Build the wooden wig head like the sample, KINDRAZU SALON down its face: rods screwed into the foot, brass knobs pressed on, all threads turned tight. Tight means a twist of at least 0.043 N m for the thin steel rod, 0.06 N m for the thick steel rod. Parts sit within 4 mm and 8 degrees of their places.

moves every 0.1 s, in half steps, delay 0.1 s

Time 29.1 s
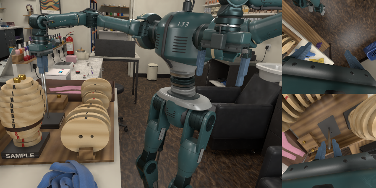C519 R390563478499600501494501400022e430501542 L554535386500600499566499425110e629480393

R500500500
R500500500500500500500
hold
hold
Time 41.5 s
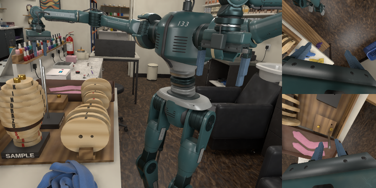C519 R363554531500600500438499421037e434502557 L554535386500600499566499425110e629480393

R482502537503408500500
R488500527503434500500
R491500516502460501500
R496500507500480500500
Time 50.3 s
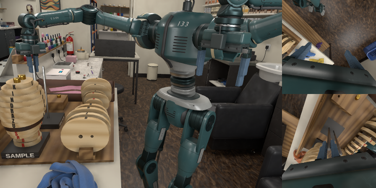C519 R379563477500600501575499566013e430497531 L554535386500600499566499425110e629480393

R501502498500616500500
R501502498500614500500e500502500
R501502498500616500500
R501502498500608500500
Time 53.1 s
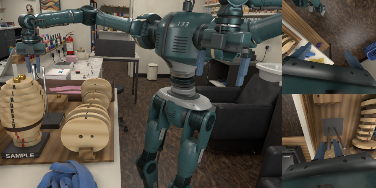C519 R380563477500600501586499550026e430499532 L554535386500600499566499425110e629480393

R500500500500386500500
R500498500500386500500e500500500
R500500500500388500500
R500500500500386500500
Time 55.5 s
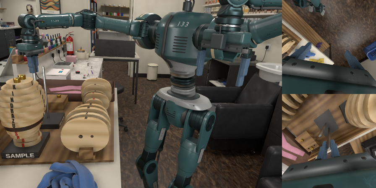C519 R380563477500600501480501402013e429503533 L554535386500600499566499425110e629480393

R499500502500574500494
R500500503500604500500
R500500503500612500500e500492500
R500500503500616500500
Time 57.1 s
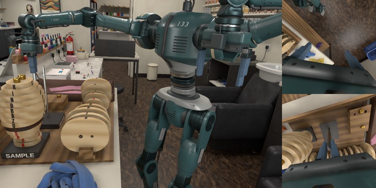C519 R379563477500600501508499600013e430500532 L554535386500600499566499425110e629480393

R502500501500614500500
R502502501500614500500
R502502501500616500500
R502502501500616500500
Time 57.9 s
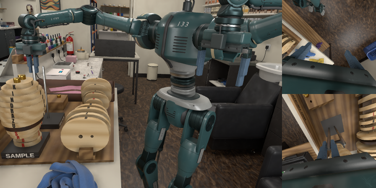C519 R380563477500600501597500474013e430497531 L554535386500600499566499425110e629480393

R500502500500542500500
hold
hold
R502500501500500500513
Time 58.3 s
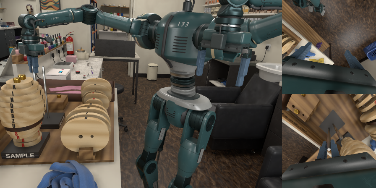C519 R380563477500600501590501457013e430497531 L554535386500600499566499425110e629480393

hold
R499500502
hold
R498500499500490500500
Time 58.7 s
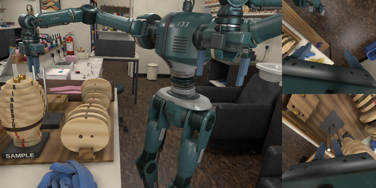C519 R380563477500600501590501457026e430497531 L554535386500600499566499425110e629480393

R500500500500450500500
R500500500500410500500
R500500500500388500500
R500500500500386500500
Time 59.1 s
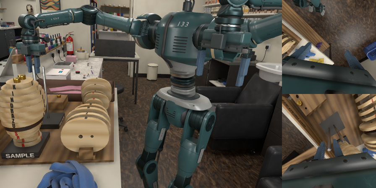C519 R380564477500600501600500499026e430498532 L554535386500600499566499425110e629480393

R500500500500386500500e500500500
R500500500500386500500
R500498500500384500500
R500500500500384500500
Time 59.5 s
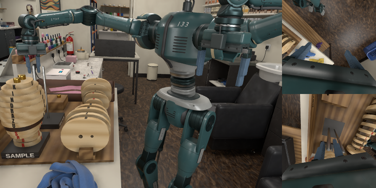C519 R379563477500600501569499572026e430499532 L554535386500600499566499425110e629481393

R500502500500386500500
R500500500500386500500
R500500500500386500500
R500500500500386500500
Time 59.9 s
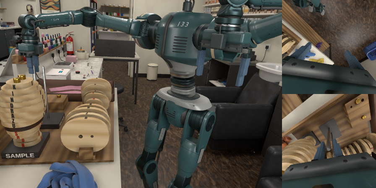C519 R380563477500600501493499600026e430501532 L554535386500600499566499425110e629481393

R500500500500386500500
R500500500500384500500e500500500
R500500500500386500500
R500500500500386500500
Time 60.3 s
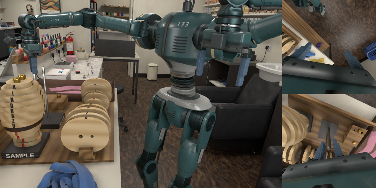C519 R380564477500600501422499562026e429501532 L554535386500600499566499425110e629480393

R500500500500386500500
R500500500500384500500
R500500500500386500500
R500500500500386500500
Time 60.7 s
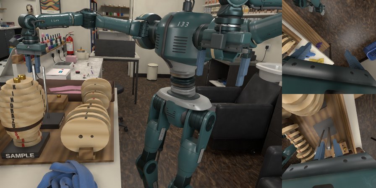C519 R380563477500600501401500485026e429503533 L554535386500600499566499425110e629480393

R500500500500386500500e500498500
R500500500500386500500
R500500500500384500500
R500500500500396500500
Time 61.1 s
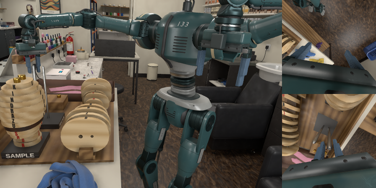C519 R380563477500600501443501418026e429503533 L554535386500600499566499425110e629480393

R500502500500436500500
R500500500500476500482
hold
hold
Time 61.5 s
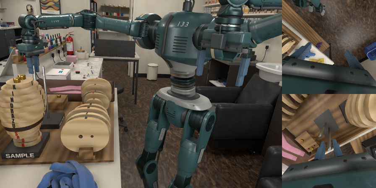C519 R380564477500600501479501402016e429504533 L554535386500600499566499425110e629480393

hold
R500500503500512500500
R500500503500550500500
R500500503500590500500
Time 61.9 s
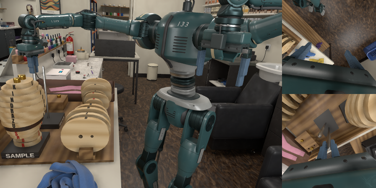C519 R380564477500600501473501404013e429504533 L554535386500600499566499425110e629480393

R500500503500612500500
R500500503500616500500e500492497
R500500503500616500500
R500500503500618500500
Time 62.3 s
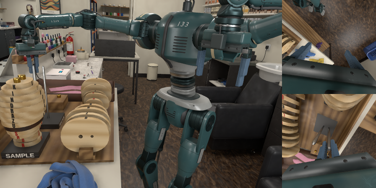C519 R380564477500600501414500450013e429503533 L554535386500600499566499425110e629481393

R500500503500618500500
R500500503500616500500
R500500503500618500500e501490498
R500500503500616500500
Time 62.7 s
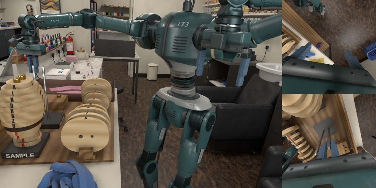C519 R380564477500600501404500530013e429502533 L554535386500600499566499425110e629480393

R500500503500618500500
R500500503500616500500
R500500503500616500500
R500500503500618500500
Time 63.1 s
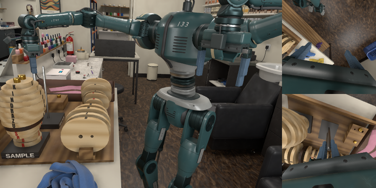C519 R380564477500600501457499590013e430501532 L554535386500600499566499425110e629480393

R500500503500618500500
R502500501500616500500e501490498
R502500501500616500500
R500500503500616500500
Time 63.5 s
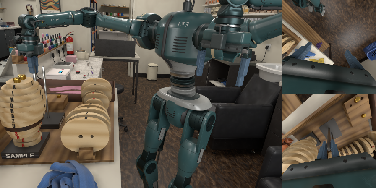C519 R380564477500600501537499593013e430499532 L554535386500600499566499425110e629480393

R500500503500618500500
R502500501500616500500
R502500501500618500500e501488496
R500500500500618500500
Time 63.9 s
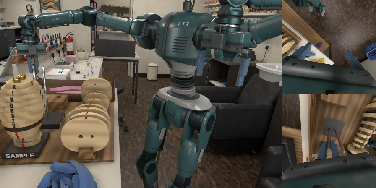C519 R380564477500600501593500536013e430498532 L554535386500600499566499425110e629480393

R502500501500616500500
R502500501500606500500
R499500502500566500500
hold
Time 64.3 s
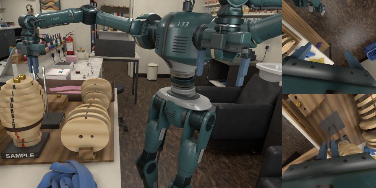C519 R380564477500600501592500460013e430497531 L554535386500600499566499425110e629480393

hold
R502500501500500500512
hold
R500500500
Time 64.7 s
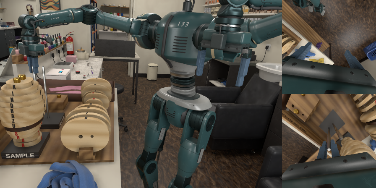C519 R380564477500600501590500456022e430497531 L554535386500600499566499425110e629480393

hold
hold
R500500500500472500500
R500500500500426500500
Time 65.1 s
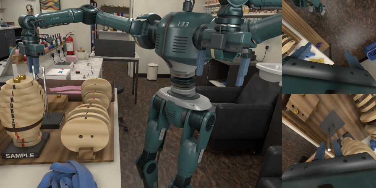C519 R380564477500600501591500458025e430497531 L554535386500600499566499425110e629480393

R500500500500396500500
R500500500500386500500
R500500500500386500500
R500500500502386501500e500502500
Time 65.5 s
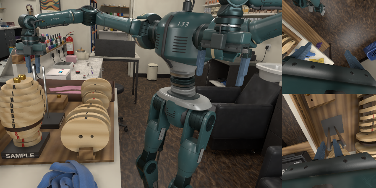C519 R380564477500600501596499530025e430499532 L554535386500600499566499425110e629480393

R500500500500386500500
R500498500500386500500
R499500502500386500500
R500500500500386500500
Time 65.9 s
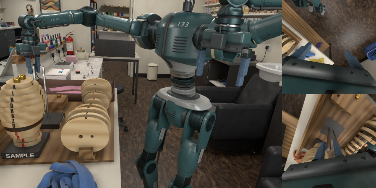C519 R379564477500600501534499594025e430500532 L554535386500600499566499425110e629481393

R500502500500384500500
R500500500500386500500e500500500
R500500500500386500500
R500498500500386500500
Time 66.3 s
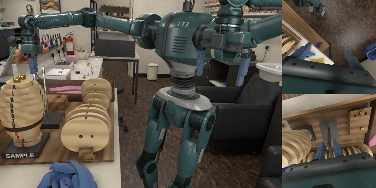C519 R380564477500600501464499593025e430501532 L554535386500600499566499425110e629480393

R500500500500386500500
R500500500500386500500
R500502500500384500500
R500502500500384500500
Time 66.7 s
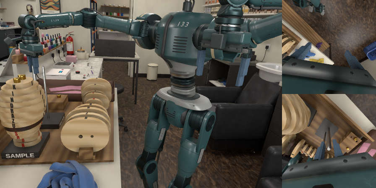C519 R380564477500600502407499536025e429502533 L554535386500600499566499425110e629481393

R500500500500388500500e498500499
R500500500500386500500
R500498500500384500500
R500500500500386500500
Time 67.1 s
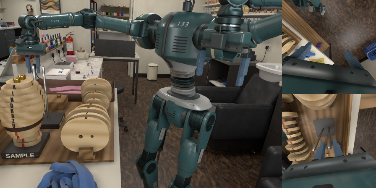C519 R379564477500600501410500456025e429503533 L554535386500600499566499425110e629480393

R500500500501386498500
R500502500501386498500
R500500500500414500500
R500500500500458500483
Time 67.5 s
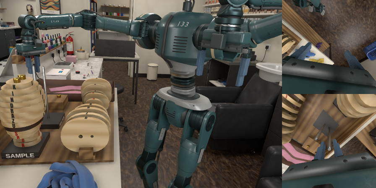C519 R380564477500600501474501403025e429504533 L554535386500600499566499425110e629480393

hold
hold
R500500500500500500500
hold
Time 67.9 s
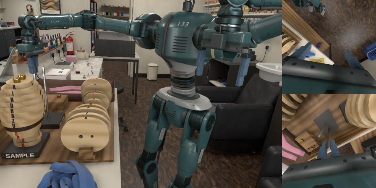C519 R379564477500600501479501402013e429504533 L554535386500600499566499425110e629480393

R500500503500528500500
R502500501500574500500e500490497
R502500501500604500500
R502500501500614500500
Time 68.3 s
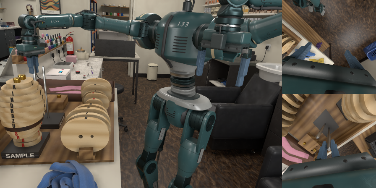C519 R379564477500600501448501414013e429503533 L554535386500600499566499425110e629481393

R502500501500616500500
R502500501500616500500
R500500500500616500500
R500500500500616500500
